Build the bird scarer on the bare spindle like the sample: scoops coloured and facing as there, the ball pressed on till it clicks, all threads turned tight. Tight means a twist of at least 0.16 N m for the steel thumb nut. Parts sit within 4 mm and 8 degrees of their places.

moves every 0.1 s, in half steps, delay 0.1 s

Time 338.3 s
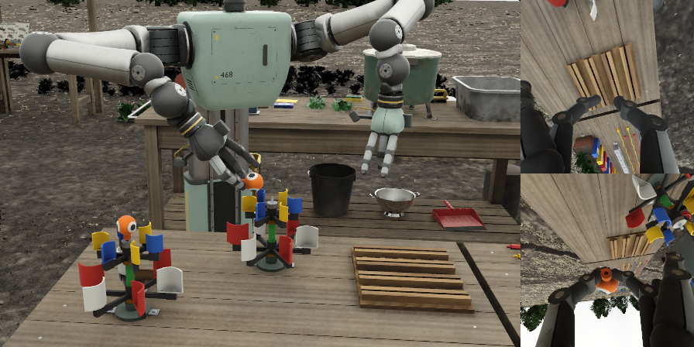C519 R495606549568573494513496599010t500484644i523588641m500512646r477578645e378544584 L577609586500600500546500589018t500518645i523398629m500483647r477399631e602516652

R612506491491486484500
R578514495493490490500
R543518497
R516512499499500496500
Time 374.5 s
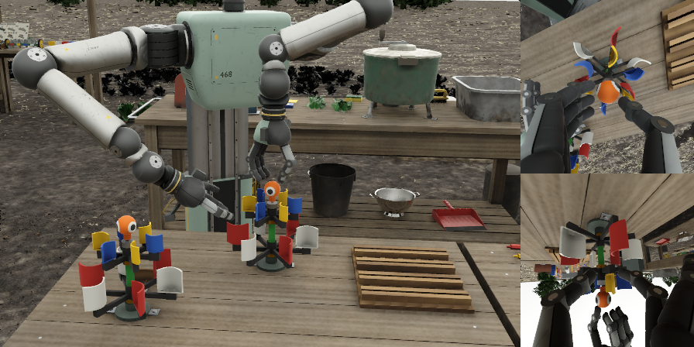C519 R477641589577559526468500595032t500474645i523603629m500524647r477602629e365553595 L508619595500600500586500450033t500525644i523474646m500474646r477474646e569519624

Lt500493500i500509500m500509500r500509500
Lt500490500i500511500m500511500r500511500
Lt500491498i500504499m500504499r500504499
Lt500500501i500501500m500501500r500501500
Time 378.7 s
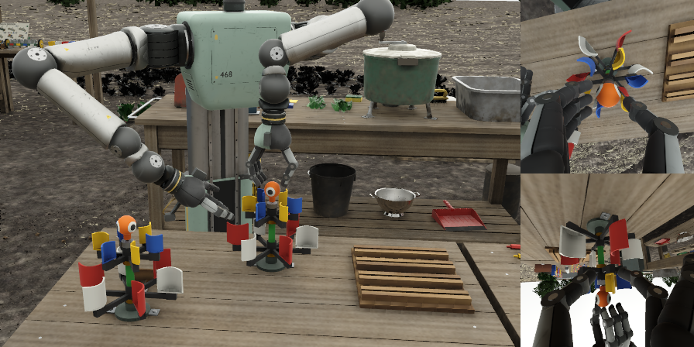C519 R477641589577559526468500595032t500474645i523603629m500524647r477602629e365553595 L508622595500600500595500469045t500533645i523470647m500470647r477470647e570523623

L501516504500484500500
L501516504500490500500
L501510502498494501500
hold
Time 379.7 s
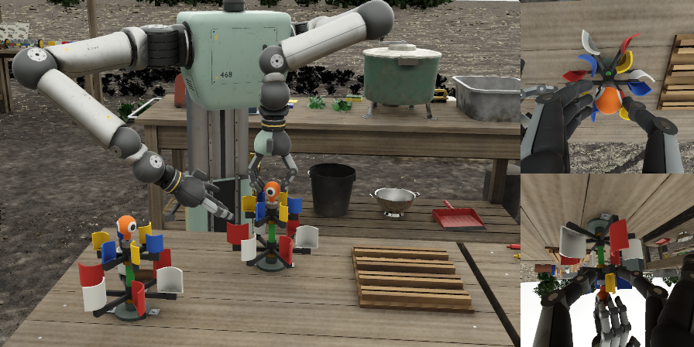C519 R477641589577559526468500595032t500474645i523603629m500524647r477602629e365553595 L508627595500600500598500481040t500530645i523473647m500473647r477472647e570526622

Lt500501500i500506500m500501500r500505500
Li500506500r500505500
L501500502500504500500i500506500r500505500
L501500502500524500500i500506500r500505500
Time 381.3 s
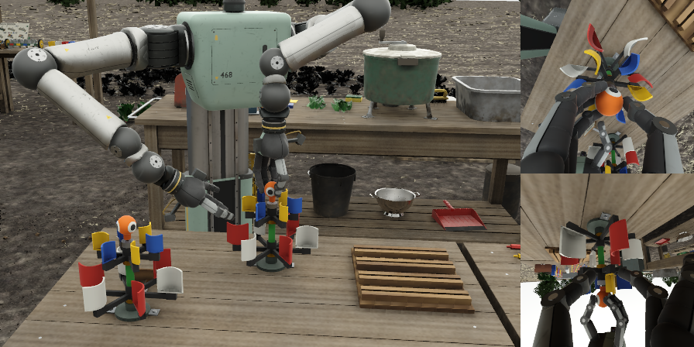C519 R477641589577559526468500595032t500474645i523603629m500524647r477602629e365553595 L508628595500600500547500412036t500530645i523491647m500476646r477490646e567521623

L501496504i500512495m500511497
hold
Lt500479493
hold
hold
hold
hold
L501494504
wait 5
Lt500470488i500516492m500517495r500514494
Lt500465484i500519490m500520493r500517492
Lt500464483i500520490
L501494504500502500500t500464483m500520493r500517492
L499494504500514500500
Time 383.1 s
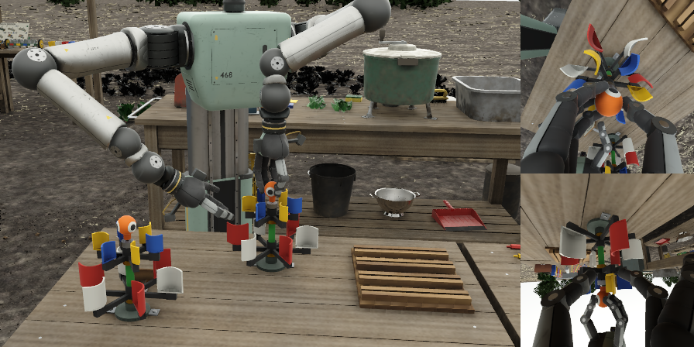C519 R477641589577559526468500595032t500474645i523603629m500524647r477602629e365553595 L508628595500600500547500411034t500528644i523493646m500477646r477491646e567521623

L500494506498526499500
L500494506498534499500
L499492504500534500500
L500492506500530500500i500516492m500521492e492486502
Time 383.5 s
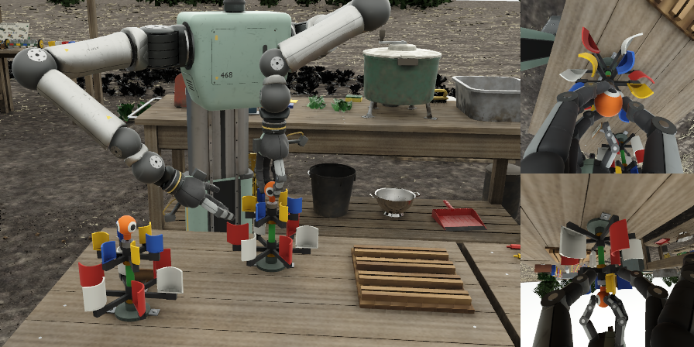C519 R477641589577559526468500595032t500474645i523603629m500524647r477602629e365553595 L508628595500600500533500406034t500528644i523495646m500477646r477492645e567520623

L500492506498524501500e492486502
L500492506498516501500
hold
hold
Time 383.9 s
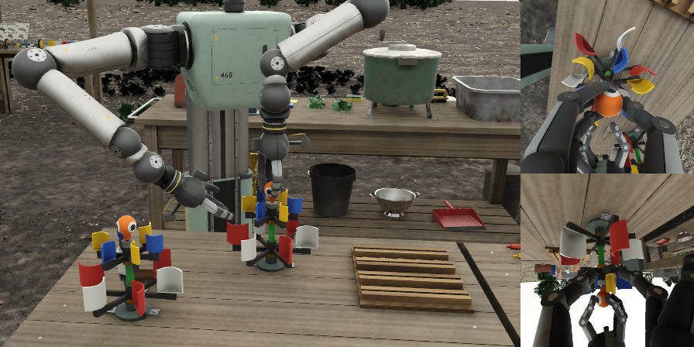C519 R477641589577559526468500595032t500474645i523603629m500524647r477602629e365553595 L508628595500600500519501402033t500528644i523495646m500477646r477493645e566518623

hold
hold
hold
L499492504498518501500
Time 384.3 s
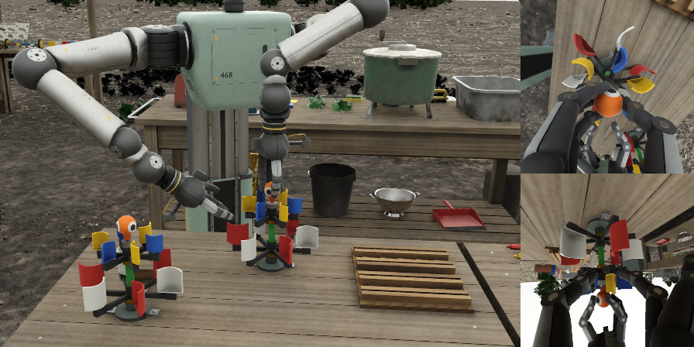C519 R477641589577559526468500595032t500474645i523603629m500524647r477602629e365553595 L508628595500600501517501402033t500528644i523495646m500477646r477493645e566518623

L499492504498534501500
L500492506498544499500
L500492506498550499500r500513494
L500492506500556500500
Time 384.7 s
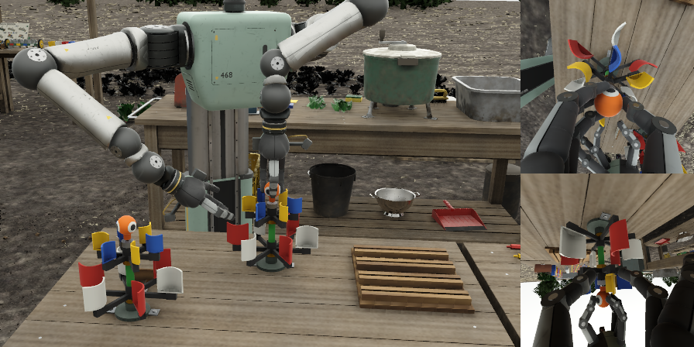C519 R477641589577559526468500595032t500474645i523603629m500524647r477602629e365553595 L508628595500600500499500400033t500528644i523494646m500477646r477495645e565517623

L502492506500556500500i500518491r500510495
L502490506498554501500i500520490r500507496
L502490506496548501500e491480505
L502490506499538502500i500523489r500503498
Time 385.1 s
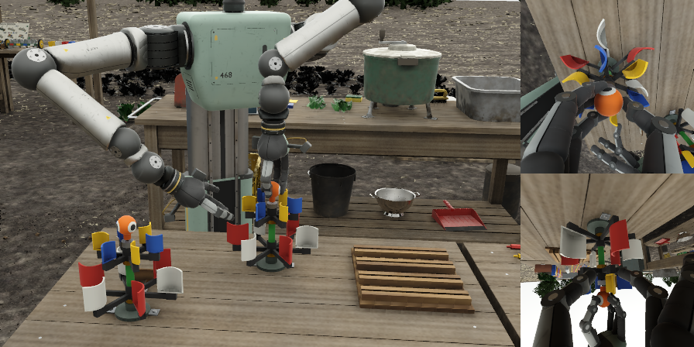C519 R477641589577558526468500595032t500474645i523603629m500524647r477602629e365553595 L508628595501600501463501407033t500527644i523491647m500477646r477499644e563515623

L502490506499528502500
L502490506499518502500
Li500524488m500522492
hold
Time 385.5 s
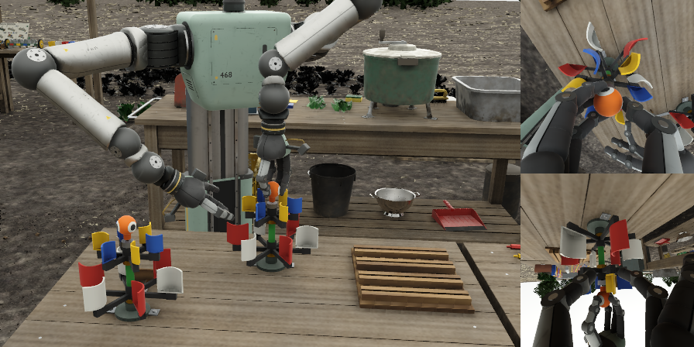C519 R477641589577559526468500595032t500474645i523603629m500524647r477602629e365553595 L508628595500600501448501415032t500527644i523491647m500477646r477499643e562513624

L502490506498506501500
hold
hold
hold
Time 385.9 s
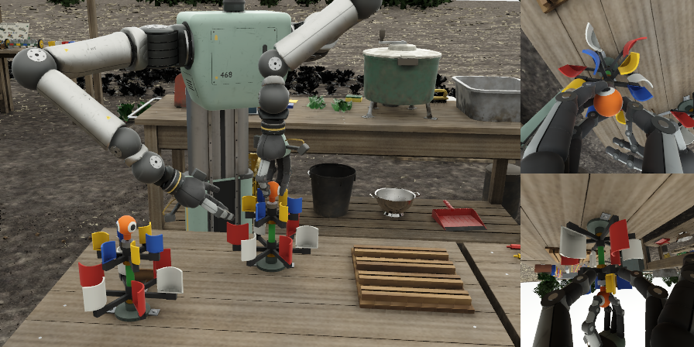C519 R477641589577559526468500595032t500474645i523603629m500524647r477602629e365553595 L508628595501600501446501416032t500527644i523491647m500477646r477499644e562513624

Lr500502499
hold
hold
L502490506499516502500
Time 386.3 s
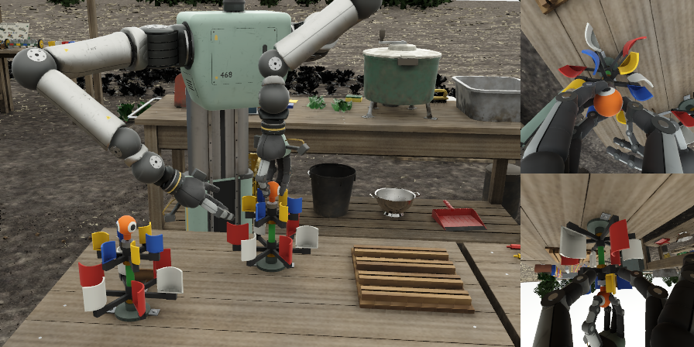C519 R477641589577559526468500595032t500474645i523603629m500524647r477602629e365553595 L508628595501600501445501416032t500527644i523492647m500477646r477498644e562513624

L502490506499532502500
L502490506498544501500
L502492506498550501500i500524487r500500499
L504492505498552501500r500498501
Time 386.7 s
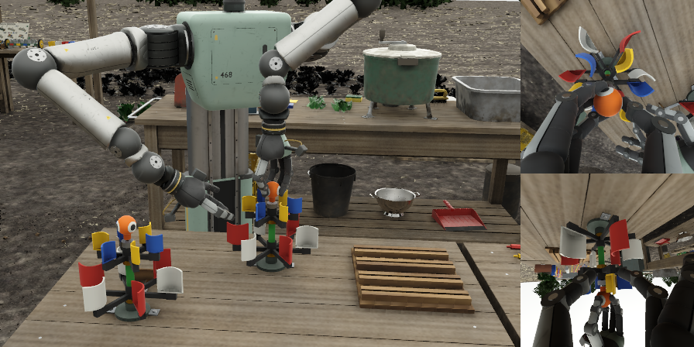C519 R477641589577559526468500595032t500474645i523603629m500524647r477602629e365553595 L508628595500600501431501428032t500527644i523491648m500477646r477500643e561512624

L504492505499548502500i500526486m500523492r500496502
L503490503499538502500
L503490503499528502500t500467484i500527485m500524491r500493503
L503490503498518501500
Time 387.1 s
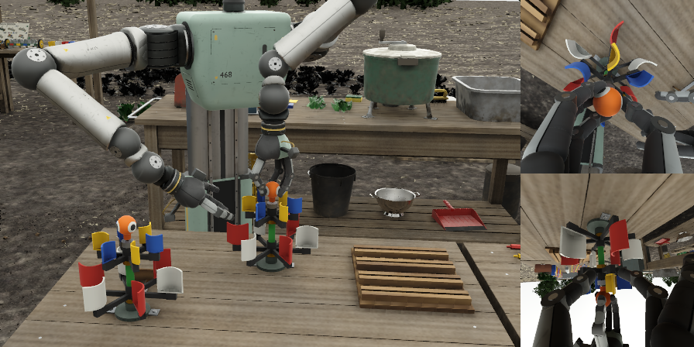C519 R477641589577559526468500595032t500474645i523603629m500524647r477602629e365553595 L508628595500600501412501453032t500526644i523490648m500476646r477503642e559510624

hold
Li500528484r500492503
hold
hold
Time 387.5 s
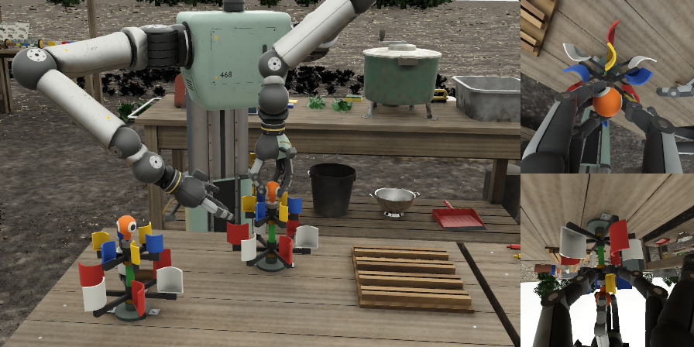C519 R477641589577558526468500595032t500474645i523603629m500524647r477602629e365553595 L508628595501600501410501457031t500525644i523490648m500476646r477501643e559510624

hold
hold
hold
Lt500483494i500515494m500513496r500497502
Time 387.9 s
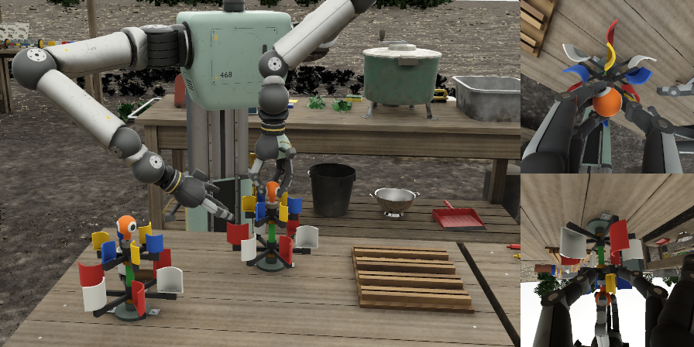C519 R477641589577559526468500595032t500474645i523603629m500524647r477602629e365553595 L508628595501600501409501458031t500525644i523490648m500476646r477501643e559509624

Lt500501500i500500501m500501500r500501500
Li500499500m500499500r500499500
L503492503
Lt500500499i500499499r500498500
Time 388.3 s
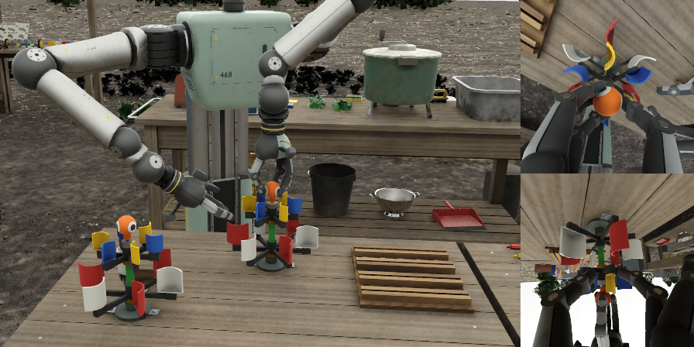C519 R477641589577559526468500595032t500474645i523603629m500524647r477602629e365553595 L508628595501600500409501459036t500528644i523488649m500474647r477501643e559509624

Lm500500499r500497500
Lt500504500i500495499m500496500r500492500
Lt500510501i500489498m500491500r500481502
Lt500514501i500482497m500487500r500475502
Li500477496m500491500r500467502
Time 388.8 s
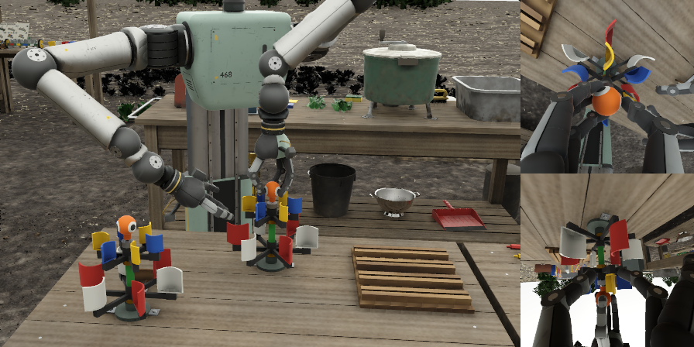C519 R477641589577558526468500595032t500474645i523603629m500524647r477602629e365553595 L508628595500600500409500459046t500533644i523481647m500469647r477491644e559509625

L503498503t500506500i500484499m500496500r500473501
Lt500501500i500493501m500501500r500487501
R492492500 L501492502t500504500i500496501m500497500r500493501
R480482496 L501478502t500503500i500498501m500498500r500498501
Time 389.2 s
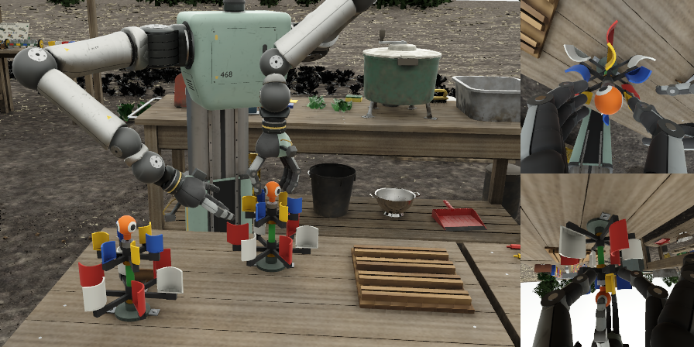C519 R478641589577559526467500595032t500474645i523603629m500524647r477602629e365553595 L509627596500600500409500458061t500541645i523463646m500462646r477464646e560509625

R464466490499500502500 L502462506t500502500m500499500e500474515
R452448486498500507500 L502448508500498500500t500499500m500501500e502466520
R447432485495500516500 L505440522500490500500t500498500e512464526
R451418484492498530500 L511438543500476500500t500497500e527464534
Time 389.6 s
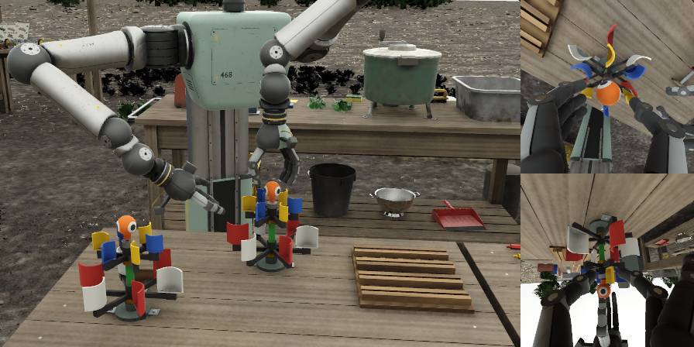C519 R468633586575562525468500595032t500474645i523603629m500524647r477602629e357549605 L509619596500600500410500457063t500542645i523462647m500461647r477462647e561502629

R454410485488498537500 L517440555502466501500e536466537
R455406484487500540500 L520442559502462501500
R460418485488500535500 L516450552500466500500
R469438489492498528500 L510464541500476500500
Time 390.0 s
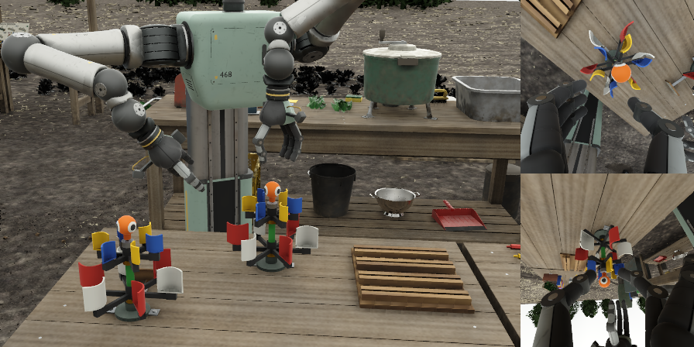C519 R459617583559578520468500595032t500474645i523603629m500524647r477602629e354545608 L511607606500600500421500439061t500540645i523462647m500462647r477462647e568496636

R482464495495498518500 L503480522502488499500
R493484498 L500490508
hold
L501500504500500500500
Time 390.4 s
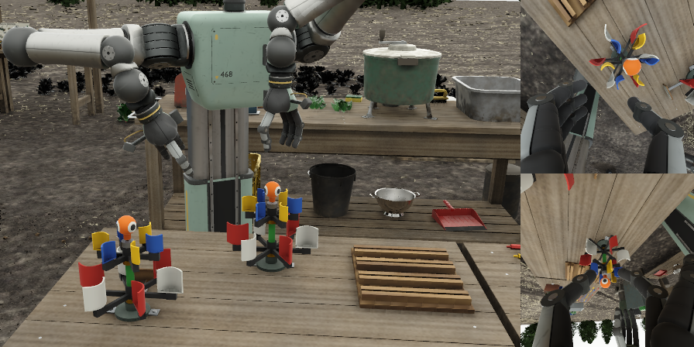C519 R454609581547586516467500595032t500474645i523603629m500524647r477602629e355542606 L512602611500600500429500430061t500540645i523462647m500462647r477462647e571493640

hold
hold
hold
hold
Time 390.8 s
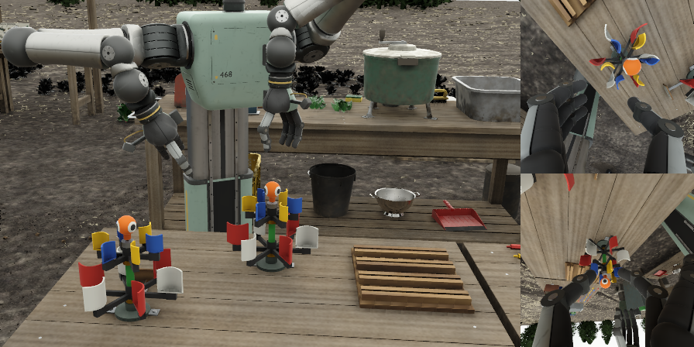C519 R454609581547587517467500594032t500474645i523603629m500524647r477602629e356542606 L512602611500600500429500430061t500540645i523462647m500462647r477462647e571493640

R501498504 L501500502
hold
hold
hold
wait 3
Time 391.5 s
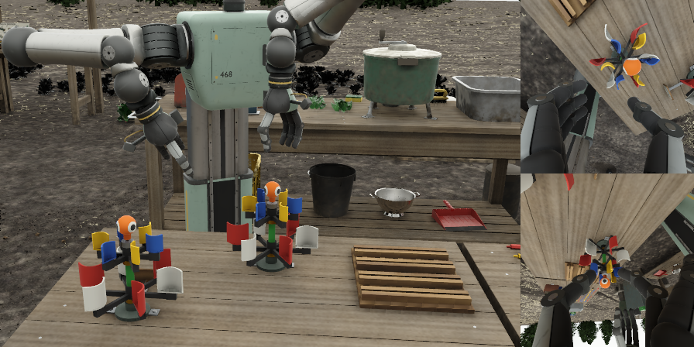C519 R454609581547587517467500594032t500474645i523603629m500524647r477602629e356542606 L512603611500600500429500430061t500540645i523462647m500462647r477462647e571493640

L501500502
hold
hold
hold
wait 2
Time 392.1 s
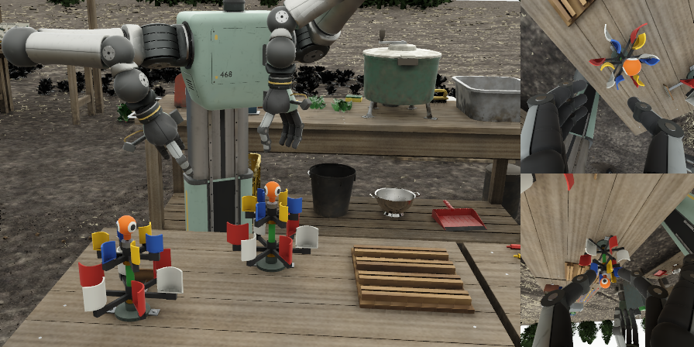C519 R454609581547587517467500594032t500474645i523603629m500524647r477602629e356542606 L512603611500600500429500430061t500540645i523462647m500462647r477462647e571493640

hold
hold
hold
hold
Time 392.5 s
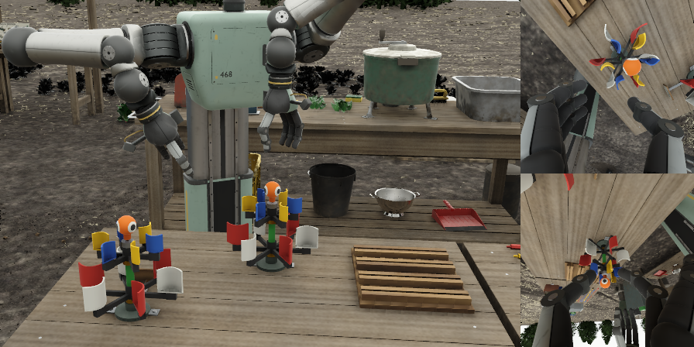C519 R454609581547587517467500594032t500474645i523603629m500524647r477602629e356542606 L512603611500600500429500430061t500540645i523462647m500462647r477462647e571493640

done
